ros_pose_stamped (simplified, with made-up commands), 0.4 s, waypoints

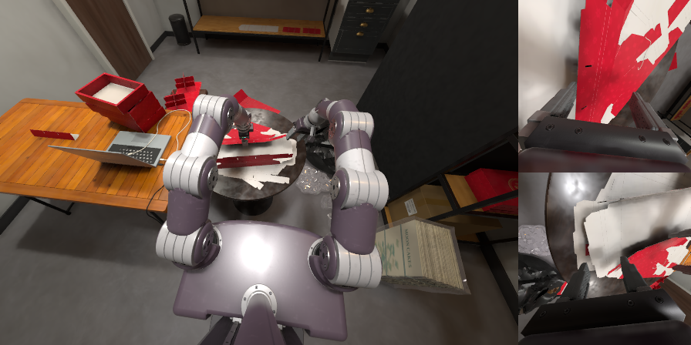R 620 -95 112, 10 40 -91, -25 90 37, 56. L 634 160 86, 41 8 -91, 89 19 42, 94. Camera 11 8 776, 50 6 -86, 12 -99 0
right_pose: {position: {x: 0.6201, y: -0.0953, z: 0.1121}, orientation: {x: -0.114, y: 0.971, z: 0.197, w: 0.077}}
right_gripper: {position: 0.0560}
left_pose: {position: {x: 0.6343, y: 0.1597, z: 0.0861}, orientation: {x: 0.616, y: 0.758, z: 0.164, w: 0.139}}
left_gripper: {position: 0.0940}

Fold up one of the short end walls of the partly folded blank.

right_pose: {position: {x: 0.6202, y: -0.0952, z: 0.1120}, orientation: {x: -0.114, y: 0.971, z: 0.197, w: 0.077}}
left_pose: {position: {x: 0.6815, y: 0.1698, z: 0.1339}, orientation: {x: 0.607, y: 0.747, z: 0.207, w: 0.176}}
